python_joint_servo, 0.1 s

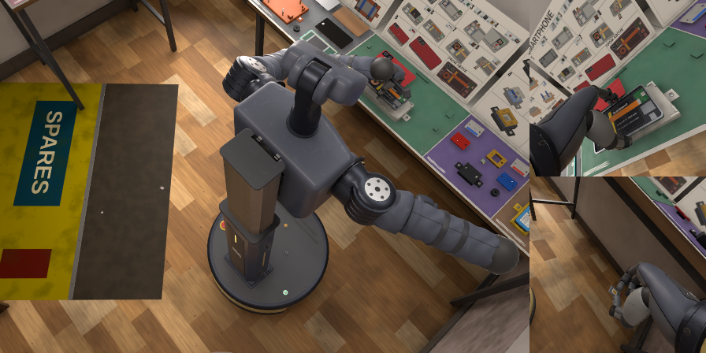R joints 82 65 -146 107 145 19 -57, 381 -311 667, -4 8 -100, 91 42 0, 3, tips 18 33 106, 19 59 108, 7 43 69, -10 41 62, -21 40 56. L joints 48 16 -56 101 17 -96 54, 560 40 867, 0 7 -100, -100 1 0, 73, tips 15 -5 125, 24 -93 126, 6 -93 125, -10 -43 56, -22 -42 51. Torso joints 662. Base. Camera -400 -314 2164, 29 27 -92, 74 -67 4
right.servo_j([1.433, 1.140, -2.556, 1.874, 2.536, 0.329, -0.988])
right.gripper.move(0.003)
right.move_thumb(0.018, 0.033, 0.106)
right.move_index(0.019, 0.059, 0.108)
right.move_middle(0.007, 0.043, 0.069)
right.move_ring(-0.010, 0.041, 0.062)
right.move_little(-0.021, 0.040, 0.056)
left.servo_j([0.839, 0.282, -0.980, 1.768, 0.292, -1.674, 0.941])
left.gripper.move(0.073)
left.move_thumb(0.015, -0.005, 0.125)
left.move_index(0.024, -0.093, 0.126)
left.move_middle(0.006, -0.093, 0.125)
left.move_ring(-0.010, -0.043, 0.056)
left.move_little(-0.022, -0.042, 0.051)
torso.move(0.662)
base.move(0.000, 0.000, 0.000)

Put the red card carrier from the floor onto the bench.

right.servo_j([1.429, 1.139, -2.553, 1.873, 2.534, 0.330, -0.986])
right.gripper.move(0.000)
right.move_thumb(0.018, 0.035, 0.105)
right.move_index(0.019, 0.056, 0.106)
right.move_middle(0.007, 0.044, 0.070)
right.move_ring(-0.010, 0.040, 0.062)
right.move_little(-0.021, 0.040, 0.055)
left.servo_j([0.842, 0.246, -0.998, 1.727, 0.272, -1.659, 0.953])
left.gripper.move(0.058)
left.move_thumb(0.016, -0.023, 0.125)
left.move_index(0.023, -0.084, 0.127)
left.move_middle(0.006, -0.086, 0.124)
left.move_little(-0.021, -0.042, 0.051)
torso.move(0.663)
